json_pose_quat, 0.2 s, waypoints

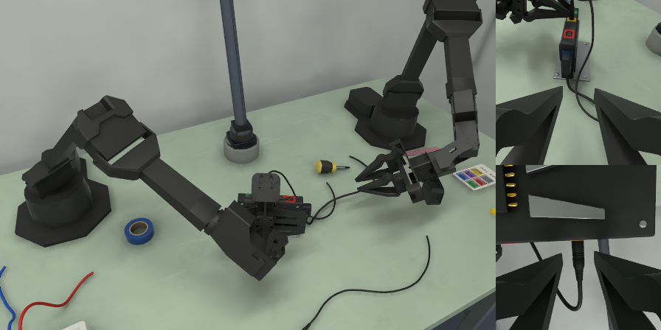R 285 -54 110, -88 40 -24, -41 -91 -1, 26. L 339 145 124, -36 -77 -52, -91 41 2, 26. Camera 778 -288 646, -71 28 -64, 36 93 1
{"right": {"position": [0.285, -0.054, 0.110], "rotation": [0.135, -0.770, 0.163, 0.603], "gripper": 0.026}, "left": {"position": [0.339, 0.145, 0.124], "rotation": [0.415, 0.480, -0.729, 0.257], "gripper": 0.026}}

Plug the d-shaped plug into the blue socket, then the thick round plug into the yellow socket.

{"right": {"position": [0.324, -0.072, 0.120], "rotation": [0.133, -0.768, 0.169, 0.603], "gripper": 0.025}, "left": {"rotation": [0.414, 0.480, -0.729, 0.258]}}
